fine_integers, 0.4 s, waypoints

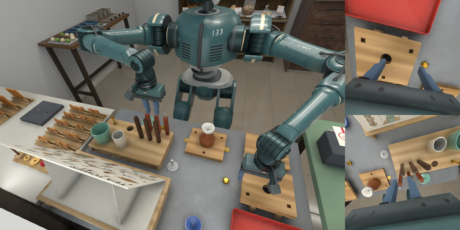R 409 -125 961, 0 0 -100, -2 -100 0, 27. L 504 284 804, 0 0 -100, -2 -100 0, 87. Base. Camera 851 144 1418, -66 -28 -69, -32 94 -7
40918,-12485,96128,31404,-292,22,2743,50378,28416,80378,-31395,297,-1,8654,0,0,0

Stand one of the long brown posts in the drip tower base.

40871,-12418,87804,31418,-302,-74,2743,50386,28421,80415,-31396,293,-1,8654,-9,1,0
